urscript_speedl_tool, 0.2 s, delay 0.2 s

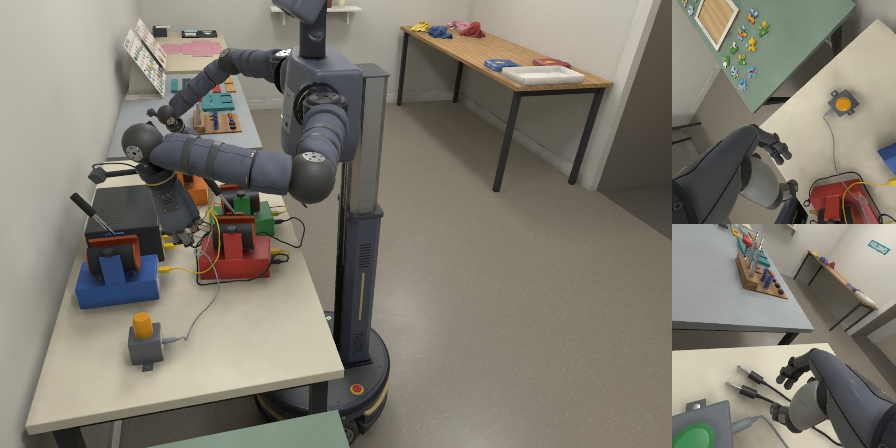R -579 836 1899, -9 99 5, 47 0 88, 26, tips 15 26 124, 24 67 125, 6 67 125, -10 40 66, -21 39 60. L -308 579 916, 4 74 67, -37 -61 70, 29, tips 15 -25 124, 23 -68 126, 6 -69 125, -10 -40 66, -22 -39 59. Base. Camera 1711, 2 52 85, 100 -4 0

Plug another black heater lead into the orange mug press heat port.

speedl(in_tool([-0.028, 0.094, -0.002, -0.01, 0.00, 0.10]), a=5) # right
rq_move(185) # right
set_thumb([0.000, 0.000, 0.000]) # right
set_index([0.000, 0.000, 0.000]) # right
set_middle([0.000, 0.000, 0.000]) # right
set_ring([0.000, 0.000, 0.000]) # right
set_little([0.000, 0.000, 0.000]) # right
speedl(in_tool([0.011, 0.013, 0.004, 0.01, -0.03, 0.03]), a=5) # left
rq_move(178) # left
set_thumb([0.000, 0.000, 0.000]) # left
set_index([0.000, 0.000, 0.000]) # left
set_middle([0.000, 0.000, 0.000]) # left
set_ring([0.000, 0.000, 0.000]) # left
set_little([0.000, 0.000, 0.000]) # left
set_base([0.014, 0.000, 0.10])
